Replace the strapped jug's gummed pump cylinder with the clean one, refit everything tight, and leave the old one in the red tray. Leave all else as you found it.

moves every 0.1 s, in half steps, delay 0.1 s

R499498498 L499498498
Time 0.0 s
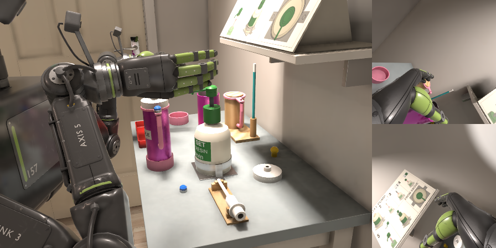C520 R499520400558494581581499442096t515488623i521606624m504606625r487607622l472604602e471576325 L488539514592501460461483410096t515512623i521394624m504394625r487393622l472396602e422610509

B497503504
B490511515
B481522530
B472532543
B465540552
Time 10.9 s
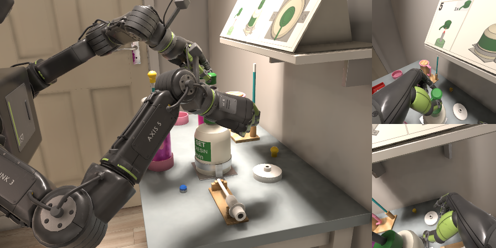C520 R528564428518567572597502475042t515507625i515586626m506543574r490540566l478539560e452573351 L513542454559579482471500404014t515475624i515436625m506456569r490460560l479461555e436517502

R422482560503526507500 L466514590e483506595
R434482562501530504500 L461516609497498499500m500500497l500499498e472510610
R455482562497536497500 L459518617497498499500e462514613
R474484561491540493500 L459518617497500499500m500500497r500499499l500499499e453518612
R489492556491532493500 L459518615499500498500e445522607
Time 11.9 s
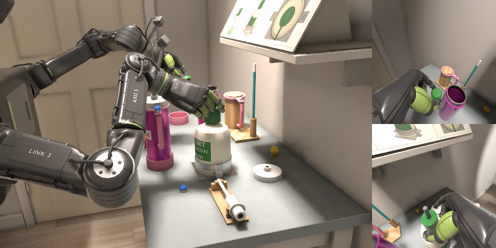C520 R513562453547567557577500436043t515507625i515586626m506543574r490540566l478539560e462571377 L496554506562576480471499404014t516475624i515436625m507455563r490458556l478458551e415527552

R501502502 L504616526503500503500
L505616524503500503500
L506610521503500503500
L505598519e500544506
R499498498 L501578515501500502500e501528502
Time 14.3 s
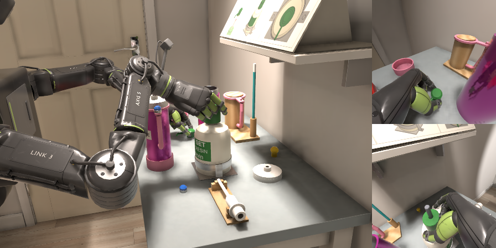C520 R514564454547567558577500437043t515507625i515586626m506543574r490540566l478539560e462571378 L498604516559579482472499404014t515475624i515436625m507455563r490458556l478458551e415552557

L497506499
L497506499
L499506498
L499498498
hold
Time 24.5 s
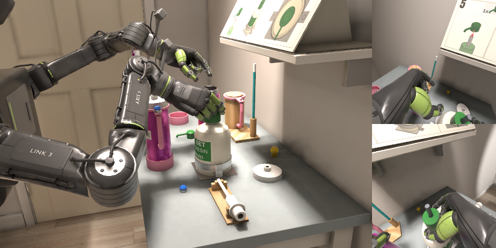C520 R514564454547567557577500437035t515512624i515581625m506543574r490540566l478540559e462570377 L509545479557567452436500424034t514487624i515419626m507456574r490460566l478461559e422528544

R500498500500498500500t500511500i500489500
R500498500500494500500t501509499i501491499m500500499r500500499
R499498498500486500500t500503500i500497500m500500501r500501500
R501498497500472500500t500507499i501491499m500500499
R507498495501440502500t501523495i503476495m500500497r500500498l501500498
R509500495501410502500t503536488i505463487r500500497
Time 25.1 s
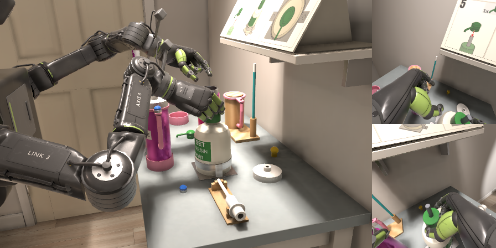C520 R514564455537567564587500450027t515518624i515576625m506543574r490541566l478540559e460571369 L509545479557567452436500424034t514487624i515419626m507456574r490460566l478461559e422528544

R509498496503406501500t503538487i505462486m500500497l501500497
R510498498503412501500t503538487i505461485m500500497r500500497
R511496500502418499500m500500497r500500497l500500498
R510496503502422499500t504538487m500500497l500500498
R510496505504424499500t504537487m500500497r500500497l500500498
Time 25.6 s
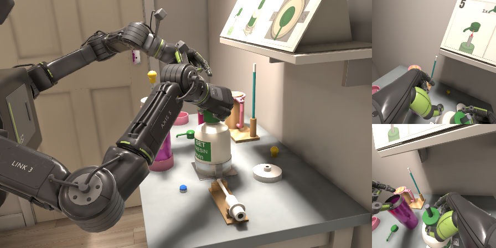C520 R515564454478568570596501528025t515519624i517574625m506544568r490540561l479540555e459570364 L509545479557567453436500424034t514487624i515419626m507456574r490460566l478461559e422528544

R508494505504432499500t504535489i503465488m500500497l500501498
R504494505502448499500t503533490i502468489m500500497r500501497l500501498
R500492504501466497500t502532490i499469489l500501498
R496492506501484497500t503537488i496464486m500501498l500501498
R498496501t505536488i502465487r499501498
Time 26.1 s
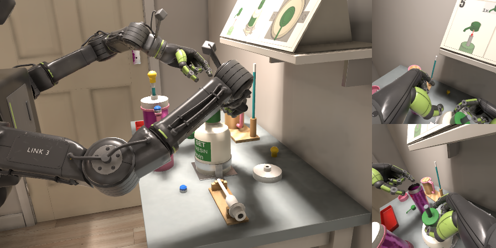C520 R516564454449567554573501568025t514518624i518574626m506544564r490541558l479541552e463564377 L509545479557567453436500424034t514487624i515419626m507456574r490460566l478461559e422528544

Rt506533490i503469490l500501499
Rt506530492i502472491r499501499
Rt503520496i498479495r500501500
R497498499500502500500t500505500i502495500r500500501
R497498497500508500500t500499500i502501500l500499500
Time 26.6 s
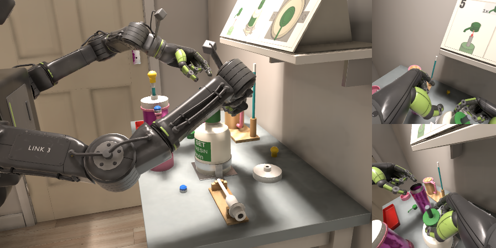C520 R516564455448567553572500570026t514518624i515574625m506545563r490542556l478542551e464564378 L509545479557567452436500424034t514487624i515419626m507456574r490460566l478461559e422528544

R497498497500516500500t500497499i502504500r500499500
R494498496498530501500t501493499i502507500m500500501r500499501l500499501
R492498495498552501500t501493500i500508500m500499505r500499504l500500503
R490500495497568499500t501496500i498503500m500498507l501499503
R486500497500576500500t501500500m500499507l501498506e476524445
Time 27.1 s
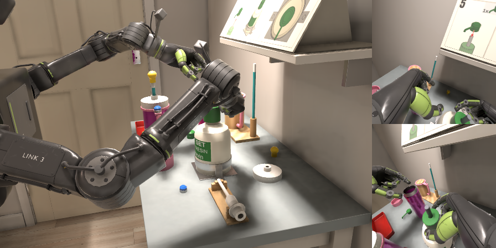C520 R516564454462567564586501551037t514511624i519581626m506544565r490541558l478541552e461569369 L509545479557567452436500424034t514487624i515419626m507456574r490460566l478461559e422528545

R483498500500580500500t501502500i498498500m500500506r500500502e485520472
R484498502500584500500r500500502l500500503e497508499
R486498503498590501500i499500500r500500502l500500502e512502536
R487496505498600501500m500500501r500500502e526488572
R490494506499586498500r500500502e527476582
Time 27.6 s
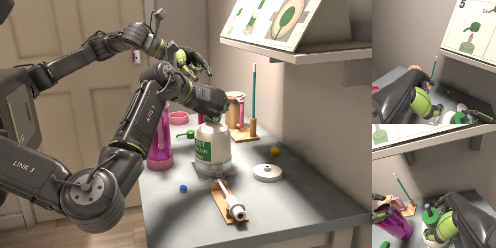C520 R514564454516568572598501478036t515511624i516581626m506543573r490541563l478539558e458572364 L509545479557567452436500424034t514487624i515419626m507456574r490460566l478461559e422528544

R491494505499558498500t500501500r500500502l501500501e519478561
R494496502500530500500r500500502
R497498499
R499498498498502501500
hold
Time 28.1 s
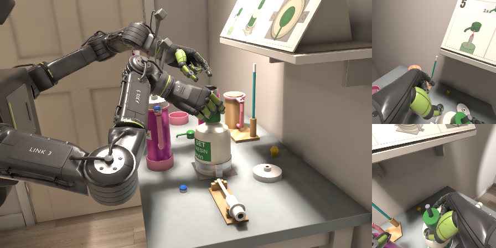C520 R514564454547567558577500437035t515512624i515581626m506543574r490541565l479539560e462569376 L509545479557567452436500424034t514487624i515419626m507456574r490460566l478461559e422528544

Rt500501500i500499500
Rt500511500i500489500
R497498499500498500500t500510499i500490499m500500499r500500499l500500499
R499498498500490500500t500504500i500496499m500500501r500500501l500500501
R501498497500478500500t500509499i501488498m500501500r500499500l500500499
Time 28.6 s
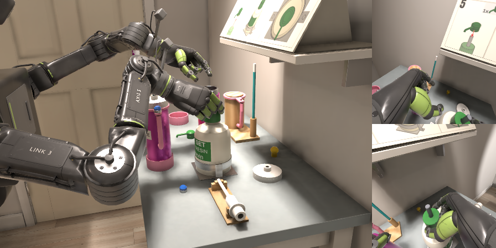C520 R514564454547567558578500437028t516517624i515576626m506543574r490541565l479539559e462568376 L509545479557567452436500424034t514487624i515419626m507456574r490460566l478461559e422528544

R505500496501452502500t501524495i503474494m500500497r500500498l500500498
R507500495501420502500t502538488i505462486r500500497l501500497
R509500495501406502500t503538487i506462486m500500497r500500497
R509498496502410499500t503538487i504461485m500500497r500500497l501501497
R510498498504416499500m500500497r500500497
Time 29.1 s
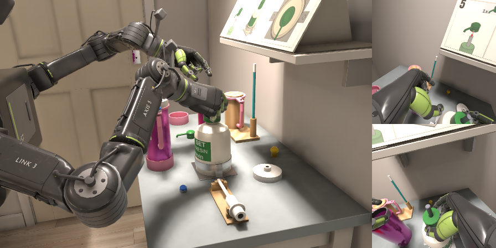C520 R515564454510568573599501485025t516519624i517575625m506543571r490540563l479539557e458571363 L509545479557567452436500424034t514487624i515419626m507456574r490460566l478461559e422528544

R510498498503420501500t503537487i507462486m500500497r500500497l500500498
R511498500503424501500t502535489i505464488m500500497r500500497l500500498
R510496503502426499500t501532490i504467489m500500497l500500498
R506496504502440499500t501530492i503470491m500500497r500501497l500501498
R503494503502458499500t500528492i501472491l500501498
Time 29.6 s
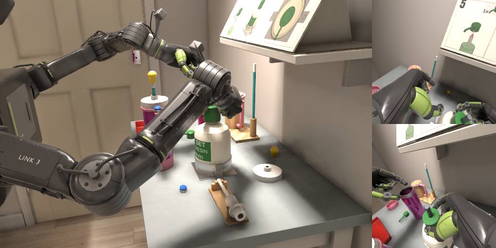C520 R515564454459567562584501554025t517518625i517574625m506544566r490540559l479540553e461567370 L509545479557567453436500424034t514487624i515419626m507456574r490460566l478461559e422528544

R501496497500478500500t501527493i505475493m500501498
Rt500525494i504477494r500501499l500501499
Rt500524494m500501499
R499496498t501527493i503475493r499502499
R497498499500500500500t501529492i504473492
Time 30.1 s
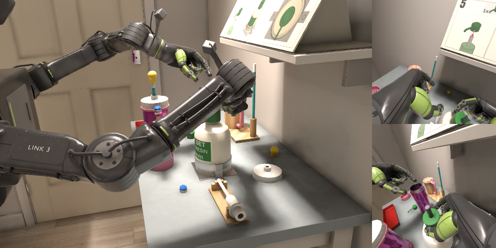C520 R515564455448567553572500570027t516518624i515574625m506545563r490542556l478541551e464563378 L509545479557567452436500424034t514487624i515419626m507456574r490460566l478461559e422528544

Ri503473492
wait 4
R497498499
hold
hold
hold
R499498498500502500500t501519496i503482496
R499496496500506500500t500504500i501496500
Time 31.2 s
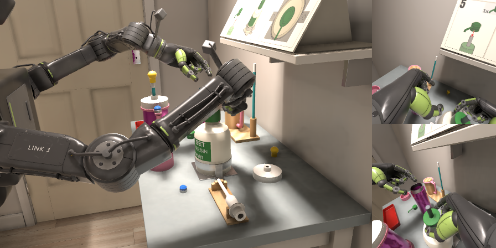C520 R515564455448567553572500570026t515518624i515574625m506545563r490543556l478542551e464564378 L509545479557567452436500424034t514487624i515419626m507456574r490460566l478461559e422528544

R499496496500514500500t500499500i500502500
R496498495500526500500t500497500i499503500
R493498494497548499500t500494500i499506500m500500501r500500501l500500501
R491498493497568499500i500506500m500499505r500500503
R486498497500576500500t500497500i500504500m500498507r500499503l501498505e476528443
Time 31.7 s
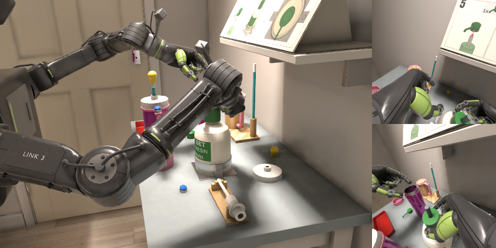C520 R516564454460567562585501553032t515514624i515578626m506545563r490543556l478542551e461568369 L509545479557567452435500424034t514487624i515419626m507456574r490460566l478461559e422528544

R483498500500578500500m500499507r500498507l500499503e483528472
R484498502500582500500t500501500m500500506r500499504l501497504
R486498503500588500500i500499500r500501504l501498503
R487498505500598500500m500500503r500500502l501499503
R488494507500592500500r500500502e529476581
